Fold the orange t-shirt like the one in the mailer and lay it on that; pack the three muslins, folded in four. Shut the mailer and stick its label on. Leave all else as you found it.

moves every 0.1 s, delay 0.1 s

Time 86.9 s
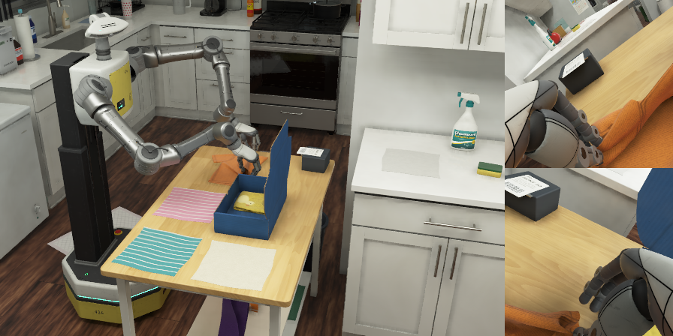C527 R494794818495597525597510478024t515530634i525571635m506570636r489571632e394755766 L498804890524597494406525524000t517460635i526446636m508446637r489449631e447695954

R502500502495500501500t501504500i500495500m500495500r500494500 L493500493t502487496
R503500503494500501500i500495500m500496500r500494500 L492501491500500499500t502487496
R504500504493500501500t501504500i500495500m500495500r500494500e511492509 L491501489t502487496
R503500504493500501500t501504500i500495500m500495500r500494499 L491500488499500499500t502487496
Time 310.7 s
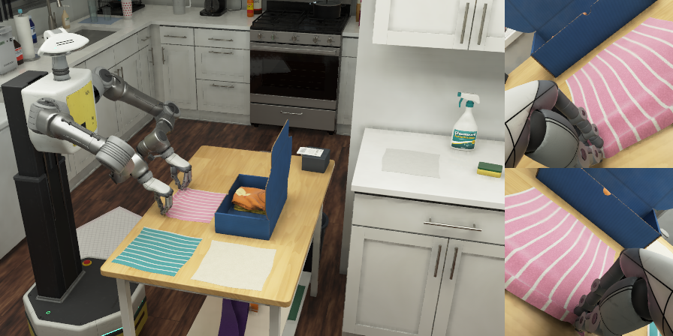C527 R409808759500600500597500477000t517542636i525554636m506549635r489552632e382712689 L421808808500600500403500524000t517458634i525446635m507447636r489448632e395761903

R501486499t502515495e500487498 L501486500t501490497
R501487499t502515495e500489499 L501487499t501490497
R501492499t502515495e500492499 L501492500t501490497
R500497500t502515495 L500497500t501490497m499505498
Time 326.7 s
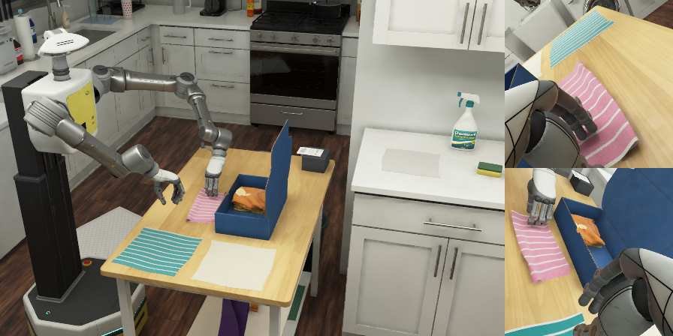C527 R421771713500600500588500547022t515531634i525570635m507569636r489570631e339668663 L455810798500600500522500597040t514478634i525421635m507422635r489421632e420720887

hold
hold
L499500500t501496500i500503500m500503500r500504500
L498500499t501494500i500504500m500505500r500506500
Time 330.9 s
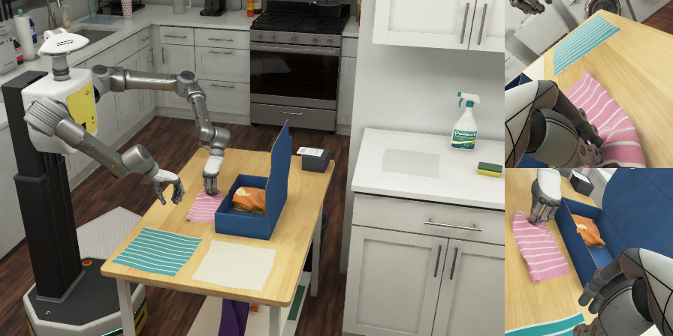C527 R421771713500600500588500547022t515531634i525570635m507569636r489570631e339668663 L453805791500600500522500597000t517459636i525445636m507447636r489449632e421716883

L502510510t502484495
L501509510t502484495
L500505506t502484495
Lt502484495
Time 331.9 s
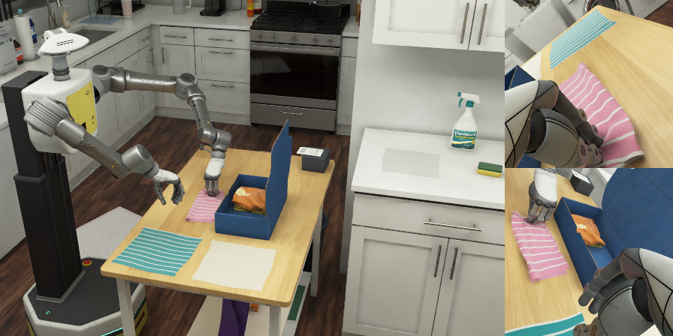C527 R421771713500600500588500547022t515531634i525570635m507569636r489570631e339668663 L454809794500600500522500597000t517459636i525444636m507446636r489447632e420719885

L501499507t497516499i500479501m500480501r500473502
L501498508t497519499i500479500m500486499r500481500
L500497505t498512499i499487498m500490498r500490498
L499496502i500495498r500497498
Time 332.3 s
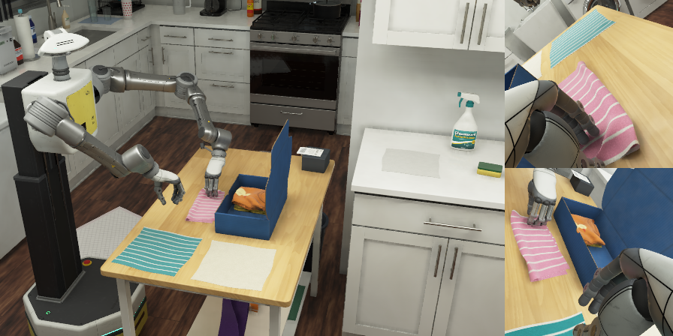C527 R421771713500600500588500547022t515531634i525570635m507569636r489570631e339668663 L454808797500600500522500597034t514475634i525423637m507427635r489423632e420719887

L499494500
L499492500r500499500
L498491499
L498490499
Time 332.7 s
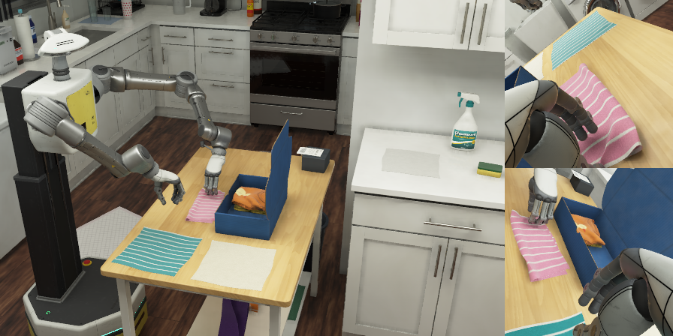C527 R421771713500600500588500547022t515531634i525570635m507569636r489570631e339668663 L454805796500600500522500597038t514476634i525422636m507423635r489422631e420717887

L499491500
L499493500
hold
L499498500
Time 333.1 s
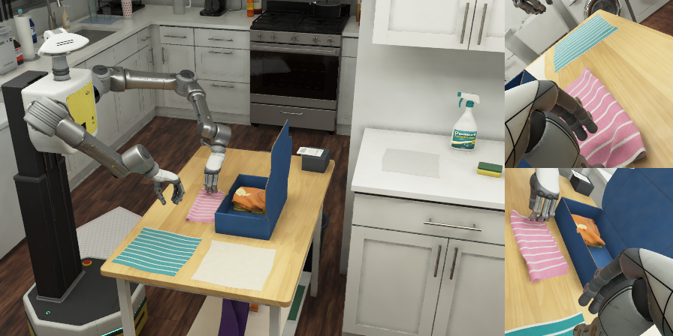C527 R421771713500600500588500547022t515531634i525570635m507569636r489570631e339668663 L454803796500600500522500597038t514476634i525422636m507423635r489422631e420716888

hold
hold
L498501498t500502500i500498500m500498500r500498500
L497504494m500497500
L496507492499500501500r500498500e501506491
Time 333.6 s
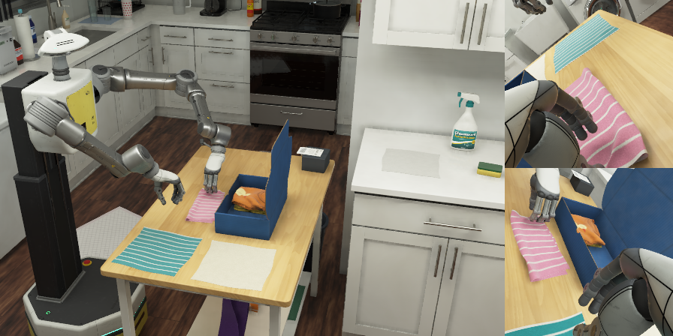C527 R421771713500600500588500547022t515531634i525570635m507569636r489570631e339668663 L454804795500600500522500597041t514478634i525421636m507421635r489420631e420717887

L496510492498500501500e500509492
L498512495e500511492
L499513499
L499511500
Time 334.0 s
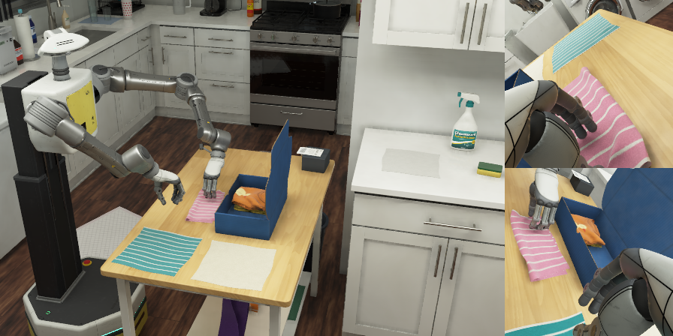C527 R421771713500600500588500547022t515531634i525570635m507569636r489570631e339668663 L453809792499600498522502597042t514478634i525420636m507420635r489419631e421720884

L498508500499500499500
L499504501
L499503502
hold
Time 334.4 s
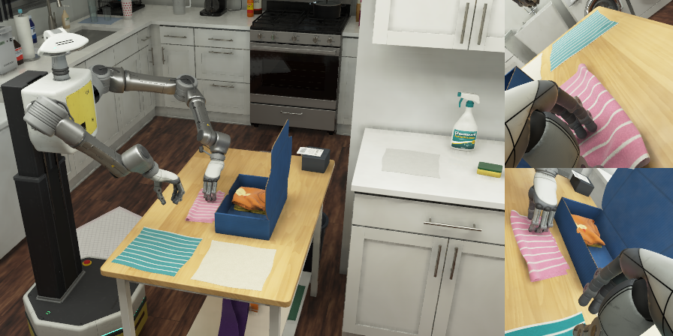C527 R421771713500600500588500547022t515531634i525570635m507569636r489570631e339668663 L453810792500600498522502597042t514478634i525420636m507420635r489419631e420721883

Lt500501501
Lt500499501i500502500m500501500r500502500
L498503500t501496501i500506500m500505500r500505500
L498503499r500505500
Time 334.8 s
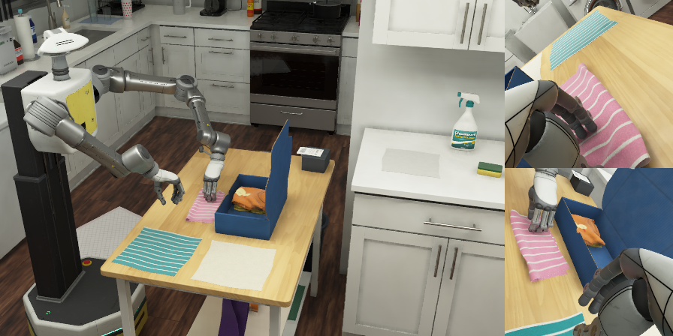C527 R421771713500600500588500547022t515531634i525570635m507569636r489570631e339668663 L453810792500600498522502597040t514478634i525423636m507421635r489422631e421721883

Lt501495500i500506500m500505500r500505500
L498504498t500498500i500506500m500505501r500505500
L498504498500500501500i500506500r500505500
L498504498i500506500m500505500r500505500
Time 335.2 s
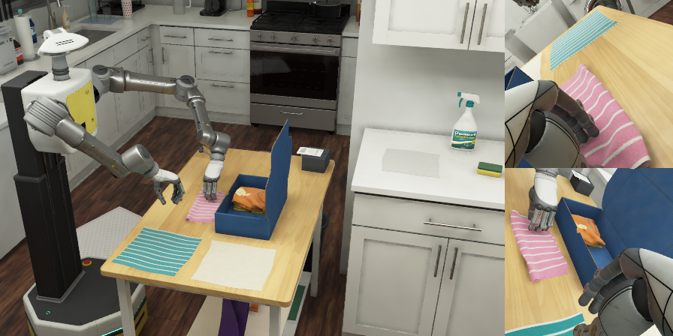C527 R421771713500600500588500547022t515531634i525570635m507569636r489570631e339668663 L453810791500600499522501598033t514479635i525431636m507428636r489429631e421721882

L498503498i500506499m500507499r500505500
L498503498499500500500i500506499r500505500
L498503498i500505500m500505500r500505500
L497503498i500504500m500505500r500505500
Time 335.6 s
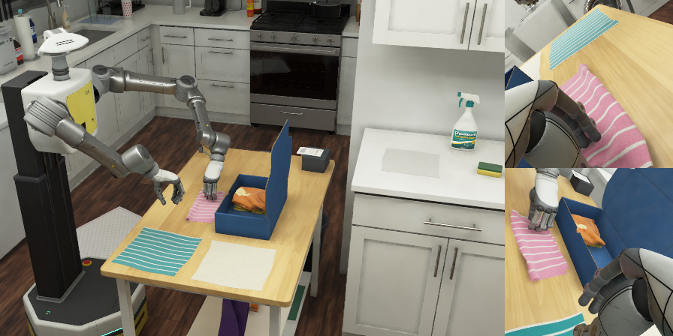C527 R421771713500600500588500547022t515531634i525570635m507569636r489570631e339668663 L453810790500600500522500598027t513480635i525437635m507435635r489435631e421721881

Li500505500m500505500r500505500
L497503498t501496499i499505500m500505500r500505500
Li499505500m500505500r500505500
L497503498i500506500m500505500r500506500
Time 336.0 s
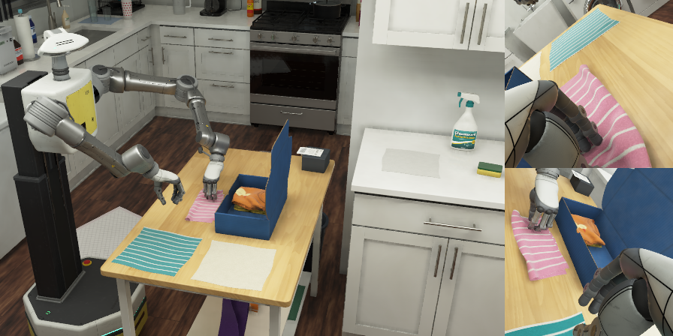C527 R421771713500600500588500547022t515531634i525570635m507569636r489570631e339668663 L453810789500600499522501598021t514480634i525443636m507441635r489441632e421721881

Li500505499m500505500r500506500
L498503500500500500500i500504499m500505500r500506500
Lt501493500i500501500m500501500
Lt501488499i499503499m500501499
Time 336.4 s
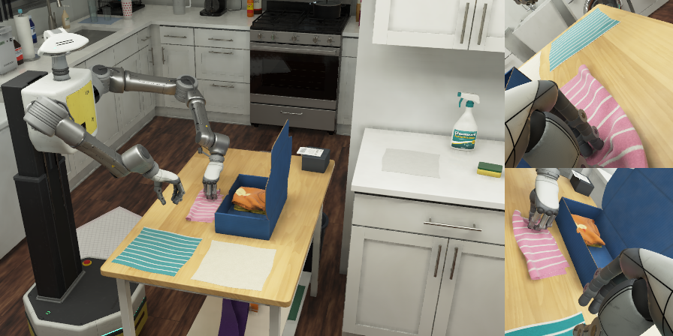C527 R421771713500600500588500547022t515531634i525570635m507569636r489570631e339668663 L453810789500600500522500598014t514477634i525448635m507447635r489449632e421721880

Lt502484498i498506498m499502499
Lt502485498i498506498m499504499
Lt501490498
Lt500492498m500503499
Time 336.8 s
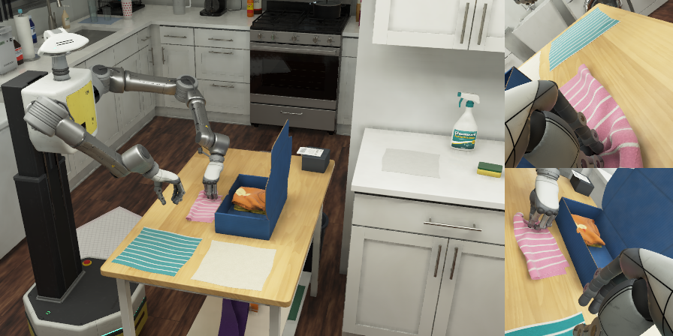C527 R421771713500600500588500547022t515531634i525570635m507569636r489570631e339668663 L453810789500600500522500598000t516466633i523453633m506449634r489449632e421721880

Lt500493498m500503499
Lt500493499
Lt500494499
Lt500494499
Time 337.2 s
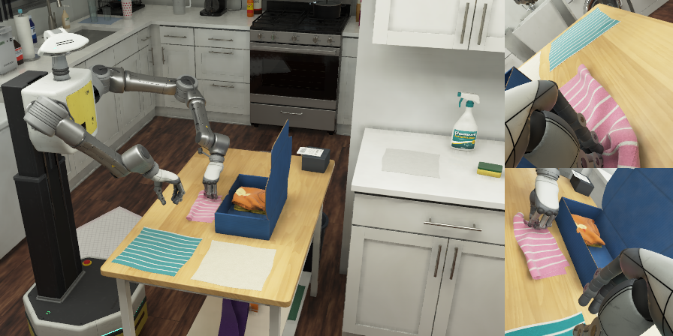C527 R421771713500600500588500547022t515531634i525570635m507569636r489570631e339668663 L453810789500600500522500598000t516464633i523454633m506451634r489449632e421721880

Lt500494499
Lt500494499
L498500501t500494499
L498497500t500494498
L498492498t500494498
L498489498t500494498
L498488498t500494498i500502499
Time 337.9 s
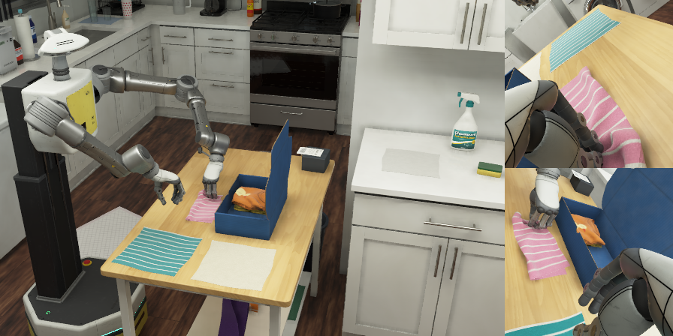C527 R421771713500600500588500547022t515531634i525570635m507569636r489570631e339668663 L452809788500600500522500598000t516463633i523453633m506452634r489449632e422719881

L498488498t500494498
L498490498t500495498e502493496
L499494499501500500500t500494499
Lt500494499
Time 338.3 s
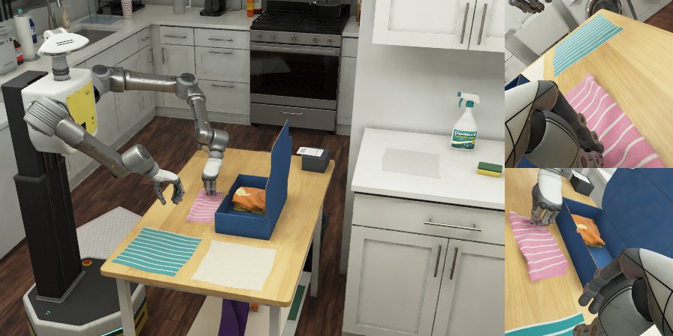C527 R421771713500600500588500547022t515531634i525570635m507569636r489570631e339668663 L452805787500600500522500598000t516463633i523454633m506452634r489449632e422716880

L499499501500500500500t500494498i500497500m500496500r500496500
Lt500494498
Lt500494498
L502499499t500494498
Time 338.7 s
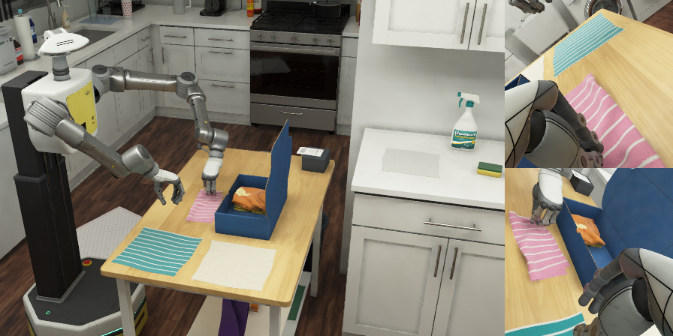C527 R421771713500600500588500547022t515531634i525570635m507569636r489570631e339668663 L452805787500600500522500598000t516463633i523453633m506448634r489445632e422716880

L509501495t500494498
L514504492t500494498
L513507493t500494499
L508509493t500502501i502493502m501497501
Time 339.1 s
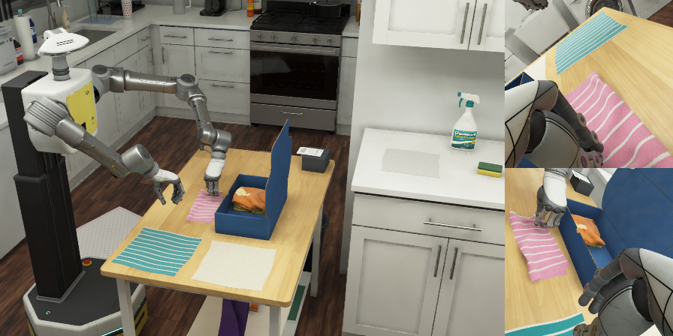C527 R421771713500600500588500547022t515531634i525570635m507569636r489570631e339668663 L456806784500600500522500598000t516463633i523452633m506448634r489445632e422720875

L503512495t500499501
L499511496t501496501m500498501
L499506498
L499502500t501494500i501498501m500502501r500502500
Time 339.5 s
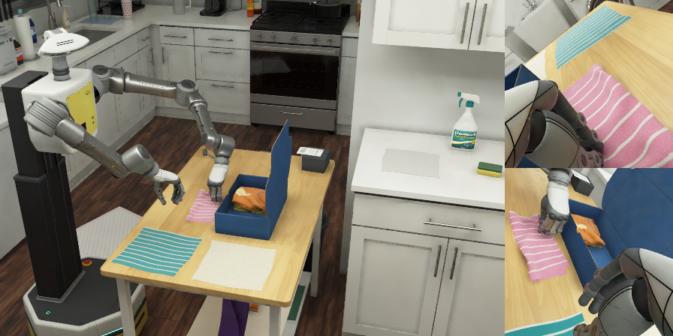C527 R421771713500600500588500547022t515531634i525570635m507569636r489570631e339668663 L458810782500600500522500598000t516462635i524450634m506445635r489445632e422723872

Lt500496499i500501500m500500501r500504500
Lt501492498i499503499m500502499
Lt501488496i498506497m500503498
Lt501489497i499506498
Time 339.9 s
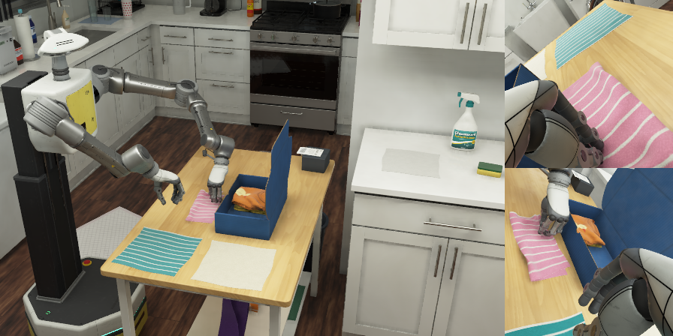C527 R421771713500600500588500547022t515531634i525570635m507569636r489570631e339668663 L458810782500600500522500598000t517459634i524449635m506447635r489449632e422723872

Lt501490497
L498501500t501491497
L497501498t501491497
L497501495t501491497
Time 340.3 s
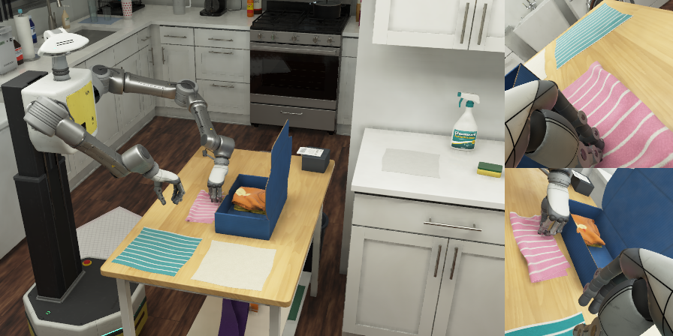C527 R421771713500600500588500547022t515531634i525570635m507569636r489570631e339668663 L458810781500600500522500598000t517458634i526449635m507448634r489449632e422723871

L497501493t501491497
L497501492t501491497
L496501492t501491497
L497501494t501491497
